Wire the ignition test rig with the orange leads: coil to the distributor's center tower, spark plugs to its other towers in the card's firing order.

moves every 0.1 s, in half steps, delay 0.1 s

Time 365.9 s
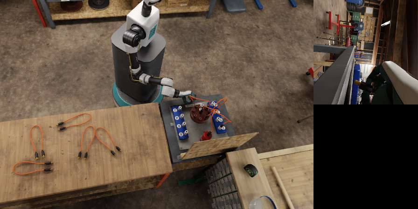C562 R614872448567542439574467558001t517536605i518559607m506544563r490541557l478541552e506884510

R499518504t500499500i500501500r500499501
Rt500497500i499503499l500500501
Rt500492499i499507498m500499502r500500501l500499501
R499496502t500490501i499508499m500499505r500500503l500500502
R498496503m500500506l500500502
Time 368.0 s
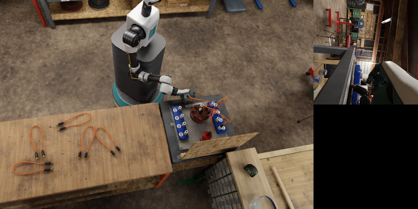C562 R611873451563542435578467554015t517526606i517569608m506543574r490540566l479539560e506885517

R511504491498510499500
R513504492498510499500
R511504495500508500500
R508502496500506500500
R504498498
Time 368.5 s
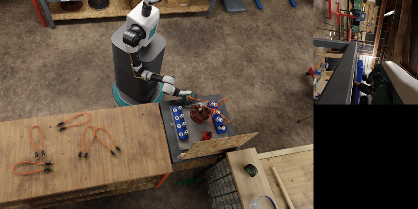C562 R614875448558542430582467548015t517526606i517569608m506543574r490540566l479539560e511885520

hold
hold
hold
hold
hold
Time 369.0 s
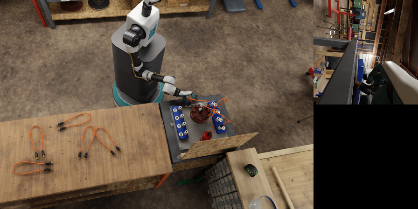C562 R614875448557542430582467547015t517526606i517569608m506543574r490540566l479539560e512885520

R496494505t500505500i500495500
R495494506
R496494505i500495500
Ri501495500
Ri501495500
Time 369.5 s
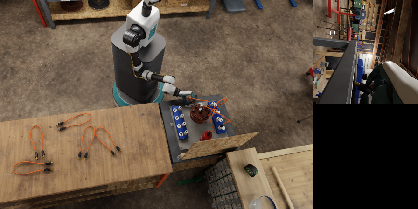C562 R614875448557542430582467547008t517530606i518563608m506543574r490540566l479539560e511885521

Rt501501500i501495500
Rt501503500i500499500
R500494503t501511495i502489494m500500499r500500499l500501499
R499486502t503523486i505479484m500500497r500500497l501500497
R498476503t504530478i507472476
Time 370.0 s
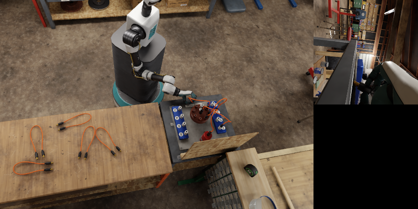C562 R614875448557542430582467547003t518533606i519559608m506543573r490540566l478539559e511885521

R498478503t504528480i506474478m500500497r500500497l501500497
Rt504528481i507472478m500500497r500500497l501500497
R500496503t504527483m500500497
Ri507470477m500500497r500500497l500500498
hold
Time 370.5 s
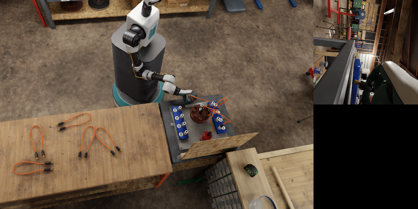C562 R613872448557542430582467547000t517537603i518561608m506543568r491540561l479539554e512885520

Ri508469475m500500497r500500497l500501498
R500500503t503517490i505477485m500500498r500500499l500500499
R500510503t501504498i501493498m500500501r500500501l500500501
R499518502t500499500i500501500
R499512502t500497500i500503499
R499502502t500494501i500505499m500500501r500500501
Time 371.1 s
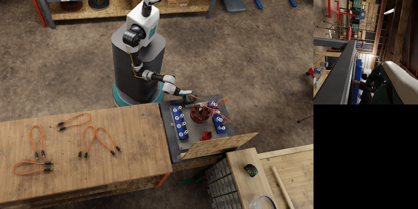C562 R614874448557542430582467547002t518536604i518562609m506543567r491540560l479539554e511885521

Rt499490502i499507499m500500504r500500502l500500502
R498496506t499491503m500500505l500500504
R495492511t500495501i500502499m500500505r500500502
R489488515t500499500i500499500r499500502
R486486519i500499500m500500502l500500502
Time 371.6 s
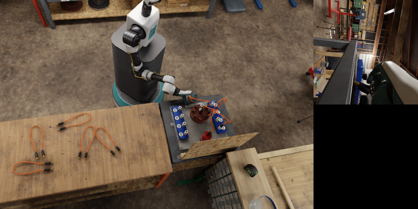C562 R613875449557542430582467547017t517525606i517570607m506543572r491540562l479539558e511885521

R483484523r500500502
R483486523r500500502
R488488516r500500502
hold
R498494503
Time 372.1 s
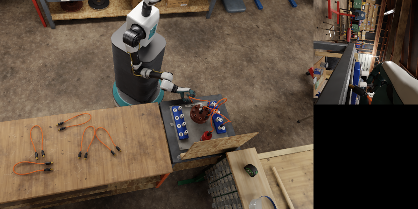C562 R609872454557542430582467547016t517525606i517569607m506543574r490540565l478539560e509886526

hold
hold
R503500500
R505502496500502500500
R508502493
R510502493501502498500
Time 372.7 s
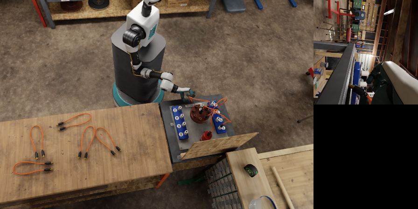C562 R610872453557542429582467547016t517525606i517569607m506543574r490540566l478539560e509886525

R510504490501502498500
R510506490
R510504490500504500500
R510504490
R508502493
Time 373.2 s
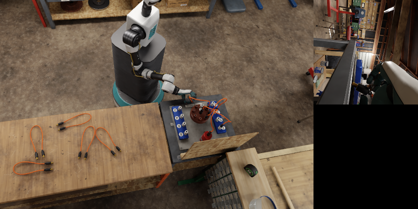C562 R612874449555542428583466544016t517525606i517569607m506543574r490540566l478539560e512885523

R506502495500502500500
hold
R502498501
hold
hold
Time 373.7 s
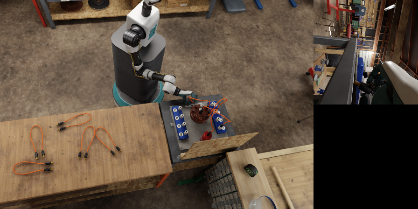C562 R614875448555542428584466543016t517525606i517569607m506543574r490540566l478539560e513885523

hold
hold
R499496504501496498500
R499496504501490498500
R498496503500488500500
R499496502500488500500
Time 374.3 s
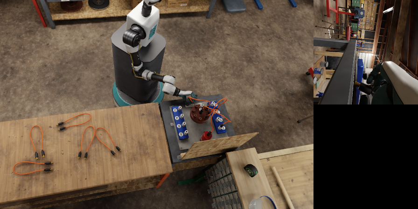C562 R614875448558543430581465546016t517525606i517569607m506543574r490540566l478539560e511885521

hold
hold
hold
R497492508t501505500i501495500
R493492510
Ri500495500
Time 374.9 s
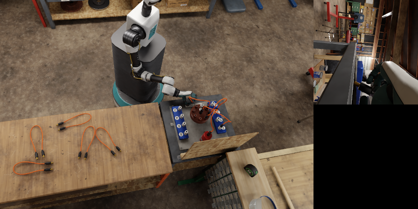C562 R614875449561543433579465550012t517527606i518566608m506543574r490540566l478539560e509885518

R498496503i500495500
Rt500501500i501495500
Rt500502500i501495500
Rt500503500i501495500
R498494503t500502500i499500500
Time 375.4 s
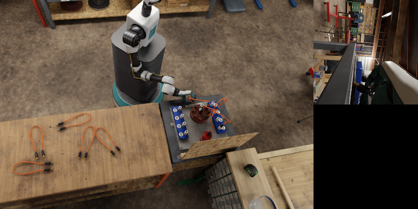C562 R613875449561543433579465550006t518531606i519560608m506543574r490540566l478539560e509885518

R498484503t501511494i502489493m500500499r500501499l501500499
R499476502t503523486i505479484m500500497r500500497l501500497
R500480503t504530478i507472476
Rm500500497r500500497
Rt504532475i507471475m500500497r500500497l501500498
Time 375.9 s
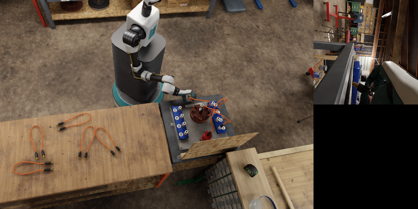C562 R613872449561543433580465550004t518532607i518559608m506543571r490540563l479539557e510885518

Rm500500497l501501498
Rm500500497r500500497l500500498
Rm500500497l500500498
R496486502497498500500m500500497r500501497l500500498
R490462497495494504500
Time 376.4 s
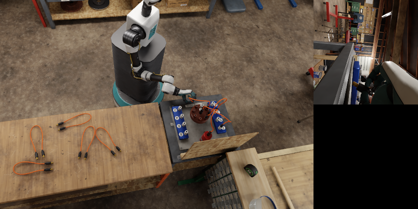C562 R613872449561543433579465550003t518534607i519560608m506543567r490540560l479540554e510885518

R475438487491488506500m500501498l500501498
R459422468485480511500
R449422448479476515500m500501498r499501499
R449424431477474515500
R455436420477476511500m500501499r500501499l500501499
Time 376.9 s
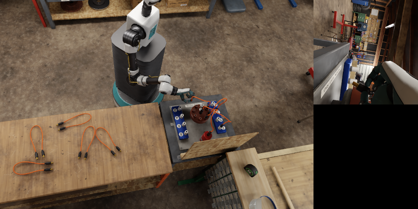C562 R606857443566540436574477563003t518534607i518560608m506544564r490541557l478541552e500879497

R464448407478482506500
R471458397480486503500i508468473r500501499
R480470391482490497500
R485480388483492493500
R492492385484496491500
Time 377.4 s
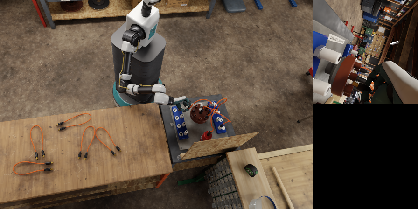C562 R597845418574532441564494576002t518535606i518561608m506545563r490542556l478542551e486857469

R497500389484498488500
R504508396485500487500t504528477i508468473r500501500
R505516412488502489500
R504524446493502492500
R501530478
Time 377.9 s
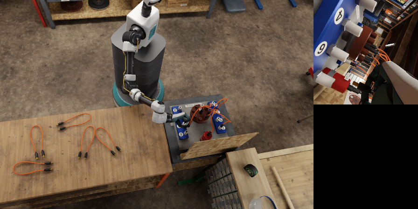C562 R597846389577517439563497578002t518536606i518561608m506545563r490543556l478542551e497849462

R498526496
R498518503
R499508504499502502500
R500502503
hold
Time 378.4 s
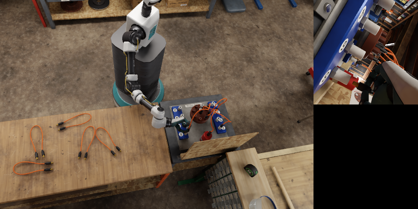C562 R597853386577515438563497577002t518536606i518561608m506545563r490543556l478542551e500849462

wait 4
R498494503
hold
hold
hold
R499494504
hold
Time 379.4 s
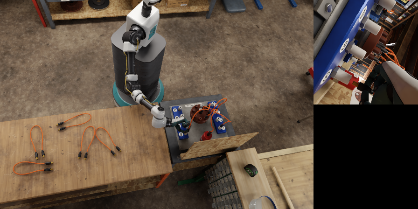C562 R597853386577516438563498577002t518536606i518561608m506545563r490543556l478542551e500849462

R498498506501498506500
R496500505503498512500
R496502505505498516500
R496504505507500518500
R498506503
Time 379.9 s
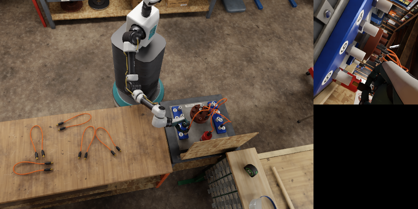C562 R596854387576524439563501578002t518536606i518561608m506545563r490543556l478542551e501849462

R499506504t504527478i508468472
R498508503499500502500
R499506504
hold
hold
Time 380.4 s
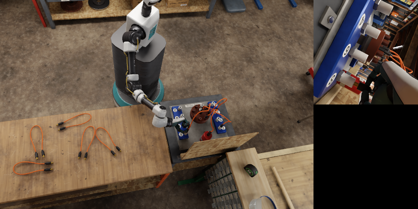C562 R596856387574527439563503578002t518536606i518561608m506545563r490543556l478542551e502849462

hold
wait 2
R499508502502500501500
R502514501
R500518500502500501500
R500518500502500501500
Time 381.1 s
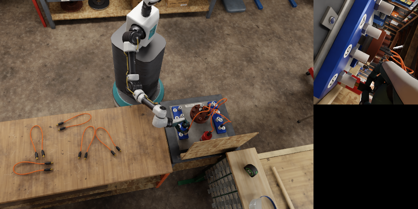C562 R597857387574528439563503578002t517536606i518561608m506545563r490543556l478542551e503849462

hold
Rt504527480
R498512499502500501500
hold
hold
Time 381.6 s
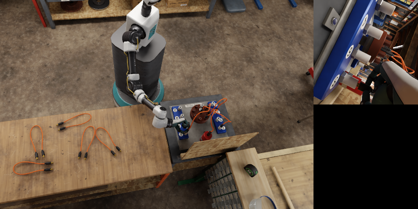C562 R597858386575528440563502578002t516537605i518562608m506545563r490543556l478542551e503848462

R499510502
R497516500
R498524499500500503500
R497532498502500504500
R497538498t507527479i508467474
R497542498502500504500
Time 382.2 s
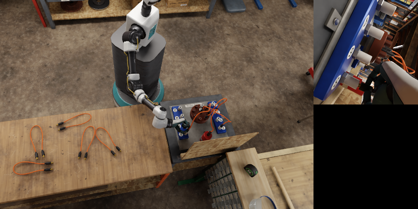C562 R597859386574528440563502578001t513537605i518562608m506545563r490543556l478542551e504848462

R498542496
R497538498
R497534498501500506500
hold
hold
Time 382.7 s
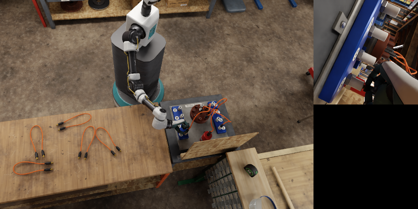C562 R597861386574529440562501578001t511538604i518563608m506545563r490543556l478542551e505848462

R499518502500500503500
R500506503500500500500
R499492504
R500480507497500498500
R500480507
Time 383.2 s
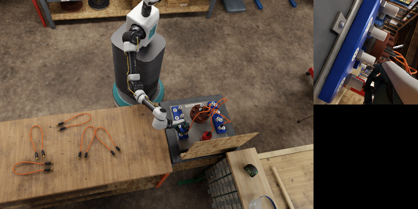C562 R597861386574530440562501578001t512538604i518562608m506545563r490543556l478542551e504849462

hold
hold
hold
hold
R499492504
